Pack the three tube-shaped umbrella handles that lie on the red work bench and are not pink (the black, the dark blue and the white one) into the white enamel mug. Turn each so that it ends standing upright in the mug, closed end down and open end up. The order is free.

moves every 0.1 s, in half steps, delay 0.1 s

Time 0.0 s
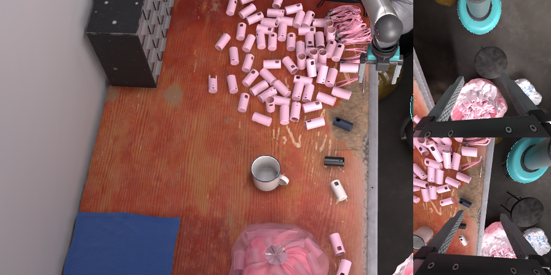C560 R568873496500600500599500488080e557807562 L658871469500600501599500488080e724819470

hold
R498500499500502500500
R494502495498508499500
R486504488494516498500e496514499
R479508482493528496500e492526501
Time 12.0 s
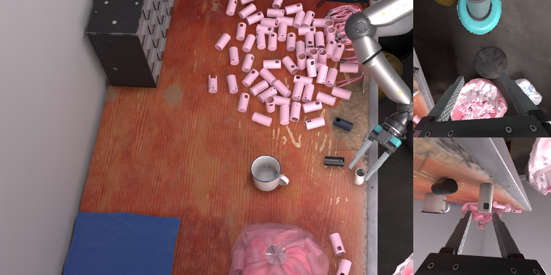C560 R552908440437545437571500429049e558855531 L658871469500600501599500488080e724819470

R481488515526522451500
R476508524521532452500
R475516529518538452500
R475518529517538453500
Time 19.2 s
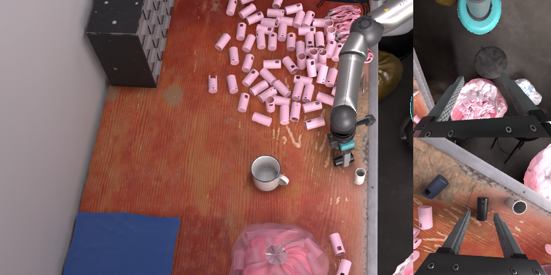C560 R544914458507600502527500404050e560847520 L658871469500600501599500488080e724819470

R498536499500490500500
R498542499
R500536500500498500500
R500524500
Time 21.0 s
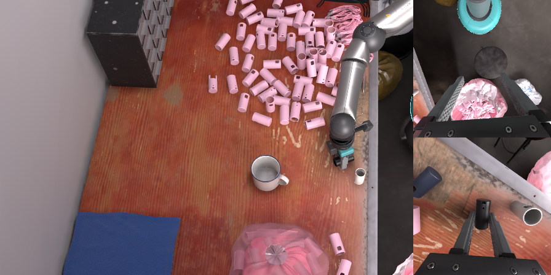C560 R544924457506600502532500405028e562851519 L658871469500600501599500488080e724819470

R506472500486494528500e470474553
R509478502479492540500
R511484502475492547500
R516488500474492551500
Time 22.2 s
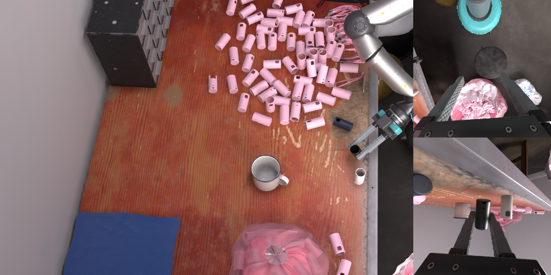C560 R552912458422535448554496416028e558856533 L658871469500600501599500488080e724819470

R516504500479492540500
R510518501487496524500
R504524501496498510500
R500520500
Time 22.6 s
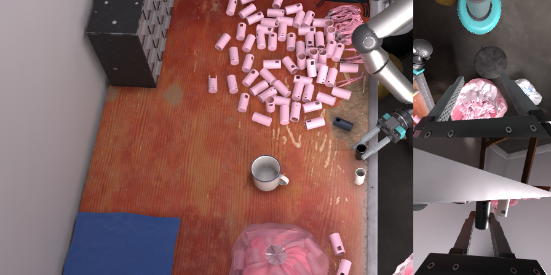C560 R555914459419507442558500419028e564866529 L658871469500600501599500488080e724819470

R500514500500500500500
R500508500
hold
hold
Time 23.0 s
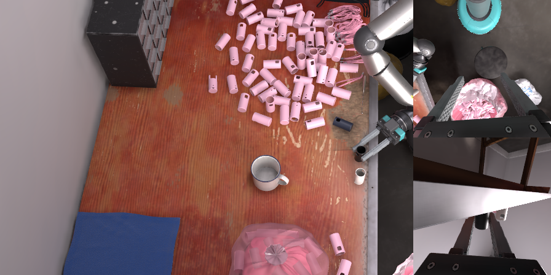C560 R555916459419507442558500419028e565868528 L658871469500600501599500488080e724819470

R500502500500500500517
hold
R498502499
hold
R498496499503500497500
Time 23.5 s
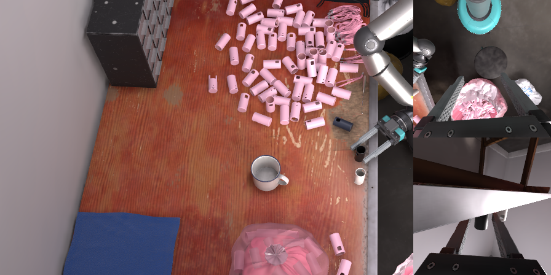C560 R555916459419506442558500419045e565868528 L658871469500600501599500488080e724819470

R498490499508500491500
R494480498514502481500
R491464495525502466500
R490456496531502455500
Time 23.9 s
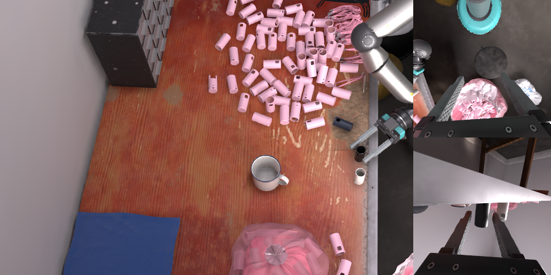C560 R554914459420516443558500418045e563864530 L658871469500600501599500488080e724819470

R490460505528506453500
R493472515522514450505
R493492526514524451500
R491506537507534453500
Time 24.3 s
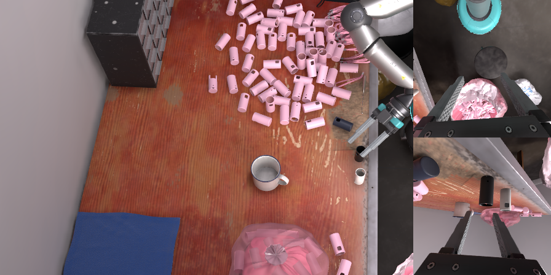C560 R552905460430554454553497415048e555849537 L658871469500600501599500488080e724819470

R490514545504540453500
R491516547502542452500
R492516546504542453500
R492516546504542453500
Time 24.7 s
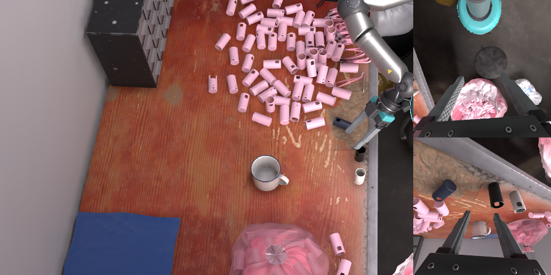C560 R551908469444579474524485404050e553843542 L658871469500600501599500488080e724819470

R493516544502540454500
R493514544504540456500
R493514544502540454500
R493516544502538454500
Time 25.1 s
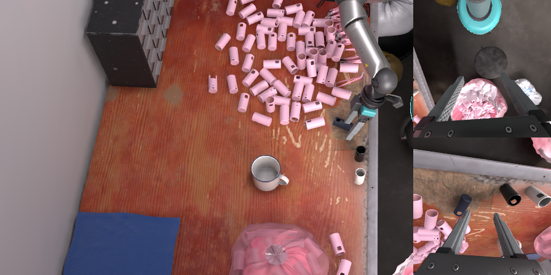C560 R549911478469595490488486402050e552839548 L658871469500600501599500488080e724819470

R493514542503536457500
R493510536503532463500
R496506526502524473500
R498504514500514484500
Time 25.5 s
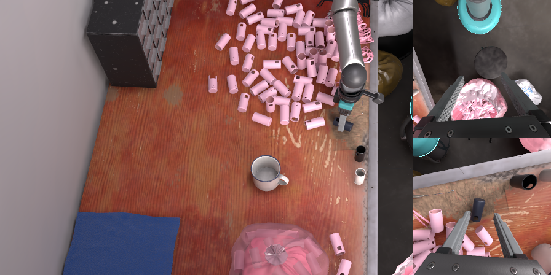C560 R547914487499600496458496409050e552835554 L658871469500600501599500488080e724819470

R500504506501506493500
R500502503
hold
hold
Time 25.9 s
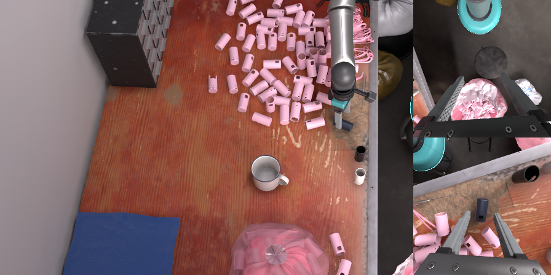C560 R547914489507600497452500412050e552834555 L658871469500600501599500488080e724819470

R499510502
R497522503
R497536503500498500500
R496542502
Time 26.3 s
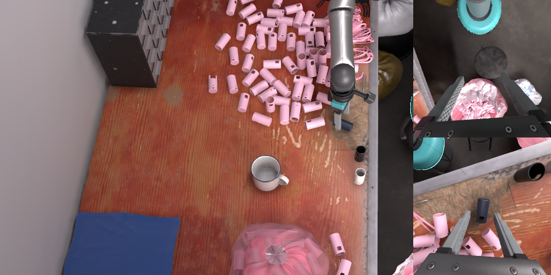C560 R547918490506600497452500412050e552835555 L658871469500600501599500488080e724819470

R499536502
R500524500
R500512500
hold
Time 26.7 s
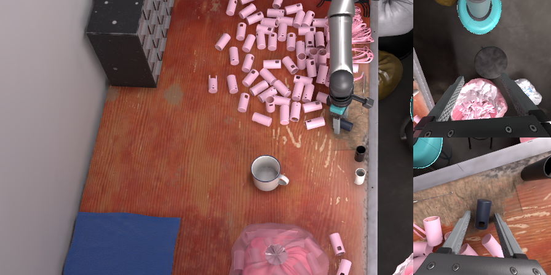C560 R546925490507600497453500412050e552837553 L658871469500600501599500488080e724819470

hold
R500500500500500500475
hold
hold
hold
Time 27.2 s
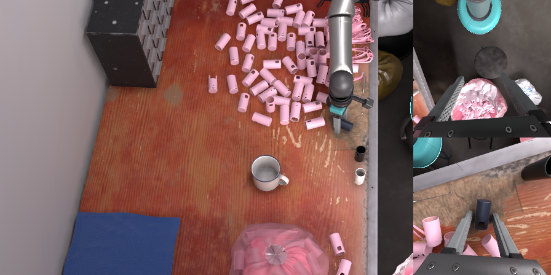C560 R546925490506600497453500412038e552837553 L658871469500600501599500488080e724819470

hold
R500500500500500500494
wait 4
R501490498
R501482498499494502500
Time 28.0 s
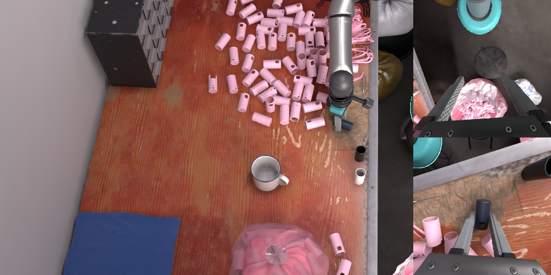C560 R546925490506600497453500412028e552837553 L658871469500600501599500488080e724819470

R504476495500476503500
R506476490502458504500
R513484482502436507500
R516494479501422508500
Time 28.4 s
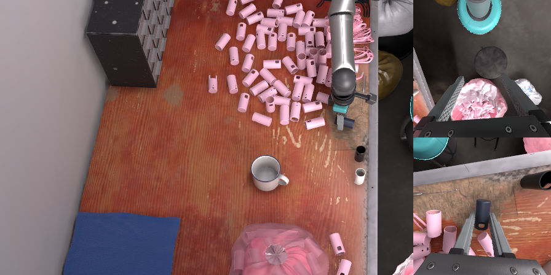C560 R547920489505600498469499405028e552836553 L658871469500600501599500488080e724819470

R514496481498426517500
R513496482495438527500
R510494485487460542500
R509492487480476554500
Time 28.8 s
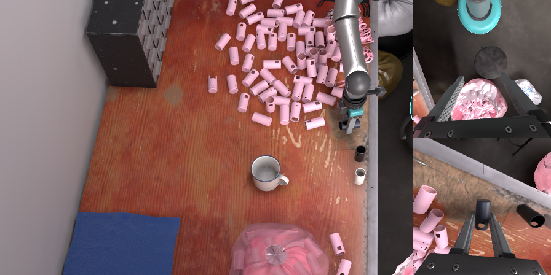C560 R550919484492600496523498403028e552838551 L658871469500600501599500488080e724819470

R509488487474484557500
R506486487471488557500
R506484487470488559500
R507484485472486560500e505538470
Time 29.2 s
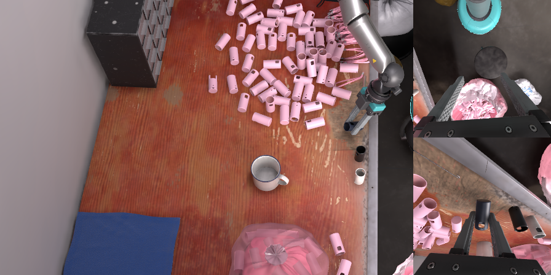C560 R552916482454586476538494408028e552839552 L658871469500600501599500488080e724819470

R507484485472486560500
R509482484470488559500
R512484489472488560500
R512486489472488560500
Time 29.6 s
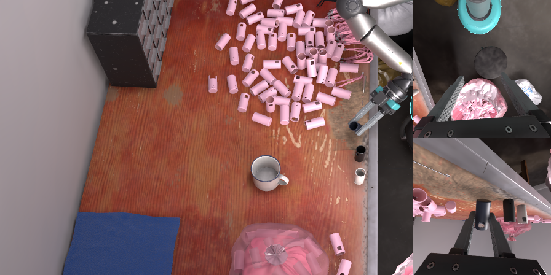C560 R554913479427551455549494413028e554849545 L658871469500600501599500488080e724819470

R514496491474488551500
R511506494482490540500
R507516495489494522500
R503524497495498509500
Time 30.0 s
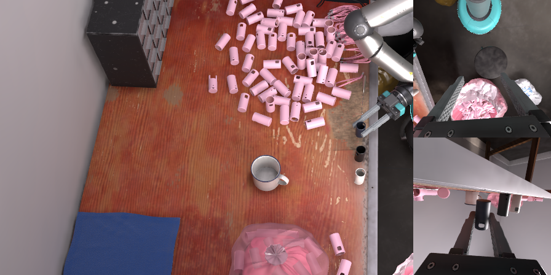C560 R557912477419514444557499418028e560864539 L658871469500600501599500488080e724819470

R500522500e508510488
R500512500
R500504497
R500504500
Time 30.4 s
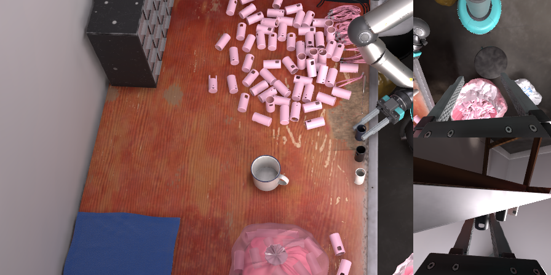C560 R557916477419506442558500419028e562867536 L658871469500600501599500488080e724819470

hold
hold
R500500500500500500500
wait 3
R500500500500500500517
hold
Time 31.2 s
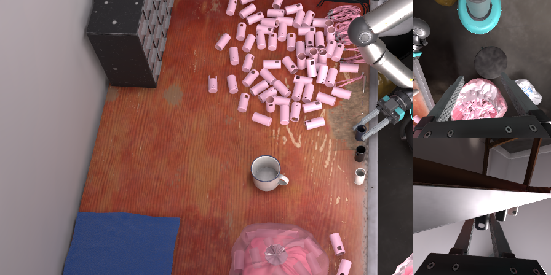C560 R557916477419506442558500419029e562867536 L658871469500600501599500488080e724819470

hold
hold
R498498499503500497500
R497492497509500489500
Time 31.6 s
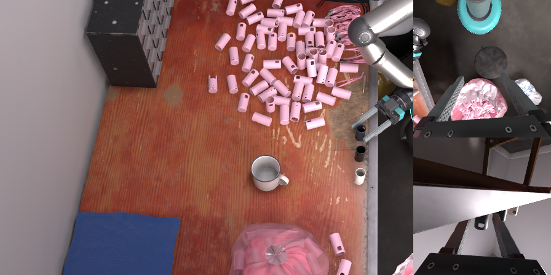C560 R557916477419506442558500419045e562867536 L658871469500600501599500488080e724819470

R494480498516500479500
R490464496526502464500
R484454494532502457500
R474456490527500460500
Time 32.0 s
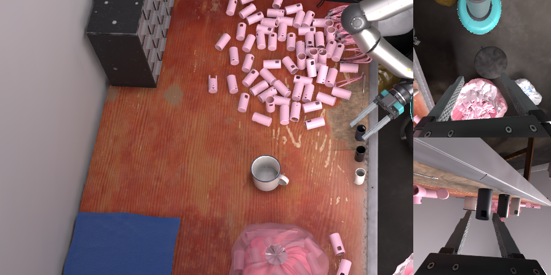C560 R555910476422532445558500418045e557857541 L658871469500600501599500488080e724819470

R458466485520498467481
R433478479511498478500
R413488475503498487500
R403492471499498492500
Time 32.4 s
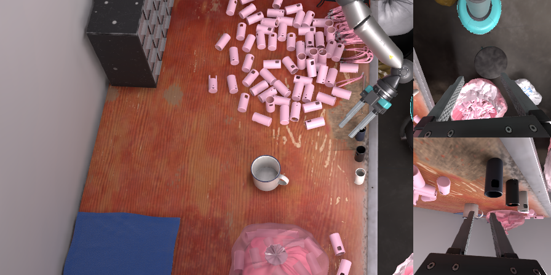C560 R546904473432553450559499419033e552841551 L658871469500600501599500488080e724819470

R402494473498498493500
R397494472498498493500
R399494470498498493500
R401494470500498494500
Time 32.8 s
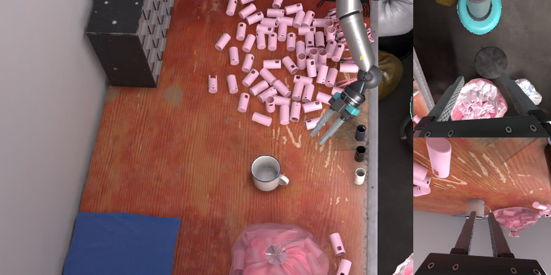C560 R521902465436557448559494420026e552836556 L658871469500600501599500488080e724819470

R403496471500498494500
R403496471498498493500
R403496471498498496500
R406496471500498494500
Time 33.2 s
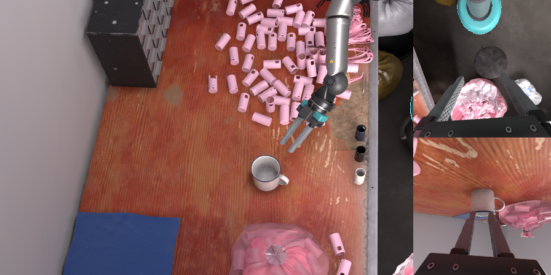C560 R499901459440560447560490421026e552838552 L658871469500600501599500488080e724819471

R416496475500498494500
R442496481
R467500490500498500500e505502467
Re502498483
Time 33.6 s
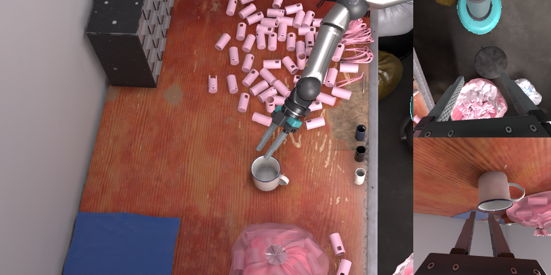C560 R484900454442561446561488422026e553843542 L658871469500600501599500488080e724819471

R496500499
hold
hold
hold
R497512497
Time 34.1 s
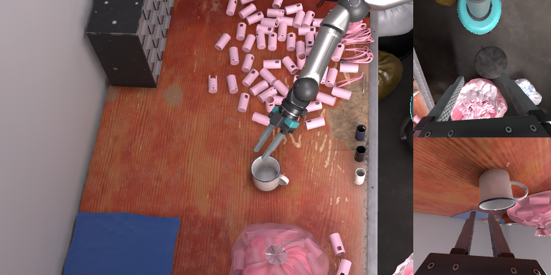C560 R483900454442561445561488422026e553842540 L658871469500600501599500488080e724819470

R491524495
R487534491
R484538488
R486530488
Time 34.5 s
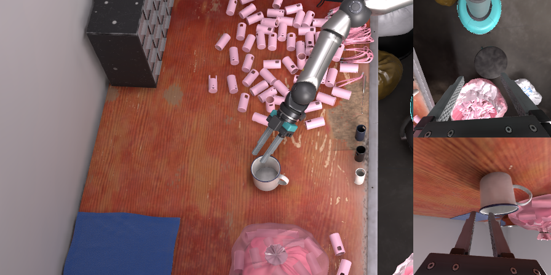C560 R481905453443561446561488422026e554845536 L658871469500600501599500488080e724819470

R491522492
hold
R498502499
hold
